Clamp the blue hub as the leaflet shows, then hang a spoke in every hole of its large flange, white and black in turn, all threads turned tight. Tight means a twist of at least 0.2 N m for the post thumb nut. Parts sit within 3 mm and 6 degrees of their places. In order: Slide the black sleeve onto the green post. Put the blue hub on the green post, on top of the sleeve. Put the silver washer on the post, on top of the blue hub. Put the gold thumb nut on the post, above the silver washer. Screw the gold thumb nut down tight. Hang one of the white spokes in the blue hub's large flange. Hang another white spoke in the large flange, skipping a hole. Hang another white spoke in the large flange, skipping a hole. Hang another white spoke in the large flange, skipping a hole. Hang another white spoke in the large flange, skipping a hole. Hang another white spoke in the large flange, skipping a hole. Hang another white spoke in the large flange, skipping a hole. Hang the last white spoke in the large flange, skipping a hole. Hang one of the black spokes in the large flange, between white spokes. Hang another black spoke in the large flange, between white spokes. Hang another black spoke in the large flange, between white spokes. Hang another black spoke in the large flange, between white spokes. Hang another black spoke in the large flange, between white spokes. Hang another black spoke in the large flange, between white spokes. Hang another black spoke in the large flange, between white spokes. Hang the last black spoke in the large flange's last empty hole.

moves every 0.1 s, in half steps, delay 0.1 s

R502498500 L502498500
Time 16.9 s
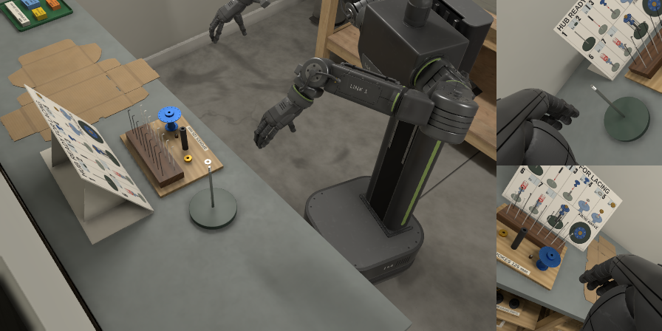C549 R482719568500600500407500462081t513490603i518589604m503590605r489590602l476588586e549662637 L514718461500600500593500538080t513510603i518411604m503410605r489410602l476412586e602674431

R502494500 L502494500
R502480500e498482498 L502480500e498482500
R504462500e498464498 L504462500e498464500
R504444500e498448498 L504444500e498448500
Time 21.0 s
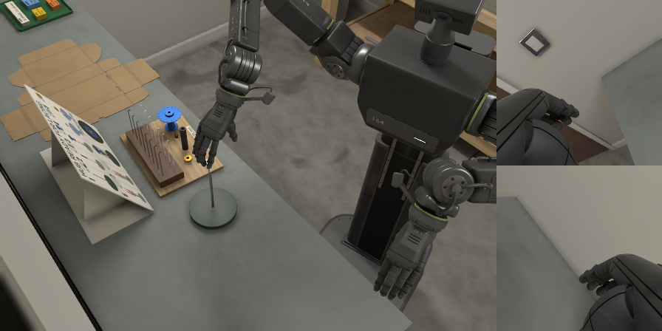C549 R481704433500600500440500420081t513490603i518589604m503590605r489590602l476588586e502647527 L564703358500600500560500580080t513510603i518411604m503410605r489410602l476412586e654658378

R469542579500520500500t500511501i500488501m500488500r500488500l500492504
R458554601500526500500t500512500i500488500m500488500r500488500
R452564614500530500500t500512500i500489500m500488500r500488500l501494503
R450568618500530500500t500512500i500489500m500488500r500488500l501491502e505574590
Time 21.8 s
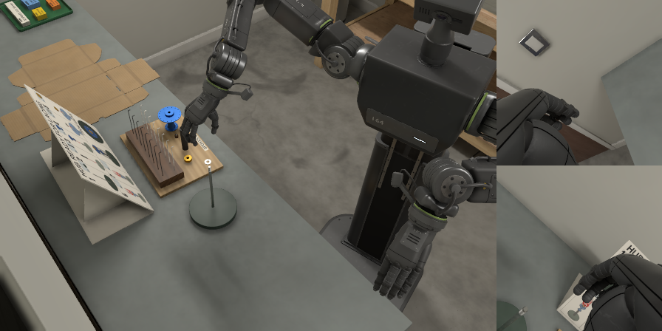C549 R467723466500600499419500441042t513514604i518568606m503569605r490567602l477567593e506663553 L563702358500600500560500580080t513510603i518411604m503410605r489410602l476412586e654658378

R450568624502532500500t500503500m500499500r500498500l500498499
R450568624502532500500t501521496i500489498m500496499
R448568624502534500500t499500500i500499500m500498500l500499500
R448568622502534500500t499495501l500499500
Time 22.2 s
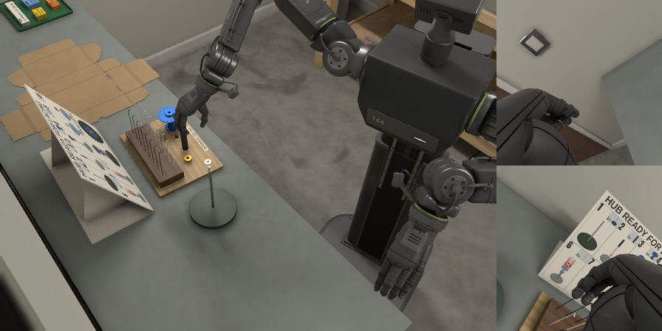C549 R459733483500600499411500454031t513520604i518562605m503566605r490565602l477567592e511660558 L564703358500600500560500580080t513510603i518411604m503410605r489410602l476412586e654658378

R450570620502532502500
R454572614502530502500
R463568593502524502500
R476558567502518500500
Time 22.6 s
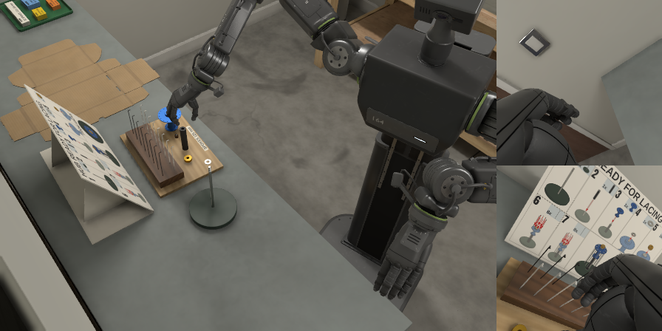C549 R450745503500600499404500471036t512516605i518564606m503564605r490564602l477566592e513662560 L564703358500600500560500580080t513510603i518411604m503410605r489410602l476412586e654658378

R487538540
hold
R500504506502502502500
hold
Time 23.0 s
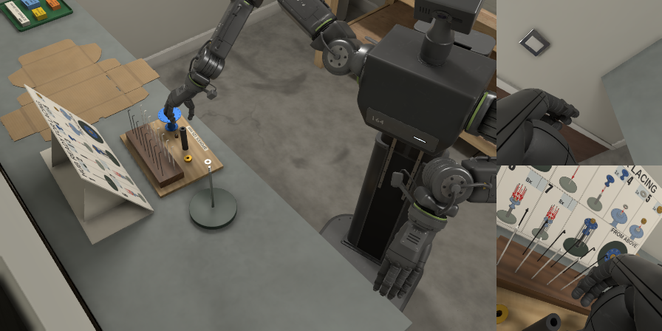C549 R447754512500600499402500479036t512515605i518564606m503564605r490564602l477566592e512665561 L563703358500600500560500580080t513510603i518411604m503410605r489410602l476412586e654658378

hold
hold
R502518500
R500538502
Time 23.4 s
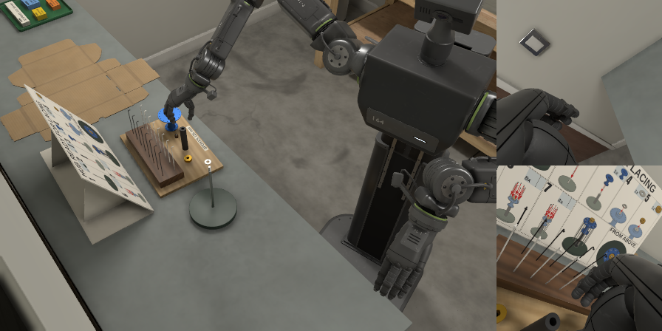C549 R446754512500600500402500479036t512515605i518564606m503564605r490564602l477566592e512666561 L564702358500600500560500580080t513510603i518411604m503410605r489410602l476412586e654658378

R500558502
R500566502
R502560500
R502544500
